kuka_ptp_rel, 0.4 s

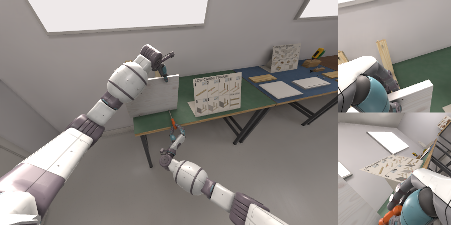R joints 29 15 -64 76 102 79 8, 673 -17 814, 96 27 0, 26 -94 23, 11, tips 17 44 152, 35 72 154, 8 79 154. L joints 64 21 -41 88 28 -82 62, 860 53 1107, 11 -33 -94, -95 -30 -1, 12, tips 22 -45 152, 33 -78 154, 9 -78 154. Torso joints 554. Base. Head 2 46. Camera 126 3 1536, 70 3 -72, 4 -100 0

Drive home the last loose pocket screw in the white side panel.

R: PTP_REL {A1 -3.42, A2 0.47, A3 6.64, A4 10.07, A5 17.20, A6 -6.41, A7 7.15}
R: GRIP(0.0)
R: SET_thumb({thumb_x 3.0, thumb_y 0.8, thumb_z 0.3})
R: SET_index({index_x 0.6, index_y 1.4, index_z 1.1})
R: SET_middle({middle_x 0.2, middle_y -1.9, middle_z -0.3})
L: PTP_REL {A1 -0.15, A2 0.00, A3 -0.03, A4 -0.11, A5 0.01, A6 0.12, A7 -0.02}
L: GRIP(0.0)
